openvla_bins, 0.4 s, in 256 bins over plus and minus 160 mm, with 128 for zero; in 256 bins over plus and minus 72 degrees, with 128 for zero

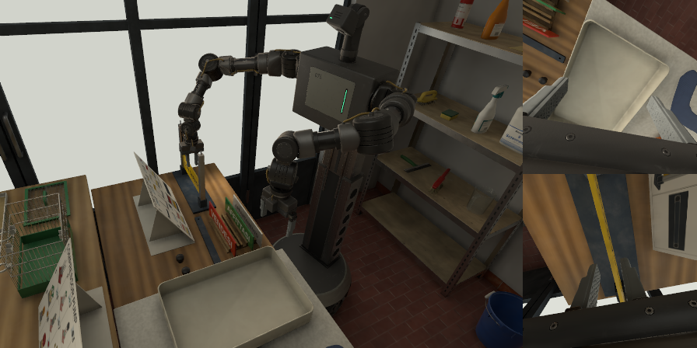R -349 -54 1725, -8 81 58, -88 21 -42, 29. L 49 159 1125, -7 81 59, 68 47 -56, 110. Base. Camera 1165, 7 -81 -59

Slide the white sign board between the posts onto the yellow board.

187 113 116 121 122 131 68 128 128 128 128 128 128 255 128 128 128
